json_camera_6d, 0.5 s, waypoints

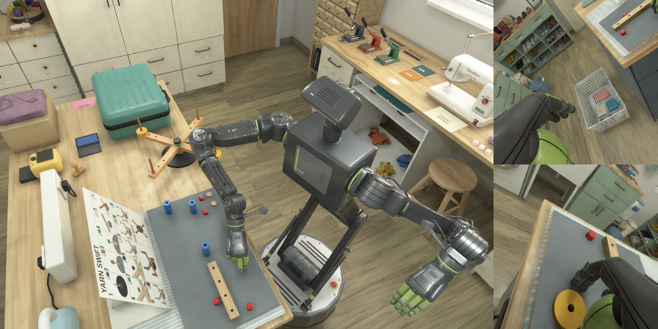R -19 347 1227, 0 69 72, 9 72 -69, 64, tips 15 7 125, 24 86 126, 7 86 125, -10 40 66, -21 39 60. L 470 369 955, 0 69 72, 86 -38 36, 96, tips 15 12 123, 21 -106 124, 4 -106 125, -13 -107 122, -28 -104 102. Base. Camera 1150, 0 -69 -72
{"right": {"position": [-0.019, 0.347, 1.227], "rotation": [0.996, -0.065, 0.066, 0.093, 0.721, -0.687], "gripper": 0.064, "thumb": [0.015, 0.007, 0.125], "index": [0.024, 0.086, 0.126], "middle": [0.007, 0.086, 0.125], "ring": [-0.010, 0.040, 0.066], "little": [-0.021, 0.039, 0.060]}, "left": {"position": [0.470, 0.369, 0.955], "rotation": [-0.518, -0.616, 0.594, 0.855, -0.375, 0.357], "gripper": 0.096, "thumb": [0.015, 0.012, 0.123], "index": [0.021, -0.106, 0.124], "middle": [0.004, -0.106, 0.125], "ring": [-0.013, -0.107, 0.122], "little": [-0.028, -0.104, 0.102]}, "base": [0.000, 0.000, 0.000]}

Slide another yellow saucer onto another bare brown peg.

{"right": {"position": [-0.018, 0.350, 1.231], "rotation": [0.996, -0.065, 0.065, 0.093, 0.723, -0.685], "gripper": 0.034, "thumb": [0.015, 0.022, 0.125], "index": [0.024, 0.070, 0.125], "middle": [0.007, 0.070, 0.125], "ring": [-0.010, 0.039, 0.066], "little": [-0.021, 0.039, 0.060]}, "left": {"position": [0.470, 0.370, 0.955], "rotation": [-0.518, -0.616, 0.594, 0.855, -0.375, 0.357], "gripper": 0.096, "thumb": [0.015, 0.012, 0.123], "index": [0.021, -0.106, 0.124], "middle": [0.004, -0.106, 0.125], "ring": [-0.013, -0.107, 0.122], "little": [-0.028, -0.104, 0.102]}, "base": [0.000, 0.000, 0.000]}
